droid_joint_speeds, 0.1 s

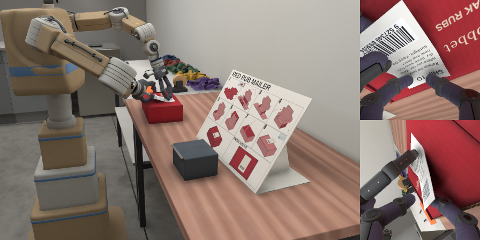R joints 66 38 -110 119 16 -35 -96, 416 -24 111, 59 70 -40, -50 -7 -86, 16, tips 0 -15 146, 0 18 147. L joints 98 -11 -113 63 -57 3 47, 494 -23 92, 30 -17 -94, 50 86 0, 18, tips 0 17 144, 0 -18 146. Torso joints 541. Base. Camera 199 -1402 502, 23 91 -35, 97 -24 0

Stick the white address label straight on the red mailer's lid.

[-0.03, 0.01, -0.01, 0.01, 0.04, 0.00, -0.05, 0.87, 0.000, 0.000, 0.000, 0.000, 0.000, 0.000, 0.00, 0.00, 0.00, 0.01, 0.00, 0.00, 0.00, 0.67, 0.000, 0.013, 0.009, 0.000, -0.012, 0.012, 0.000, 0.000, 0.000, 0.00]
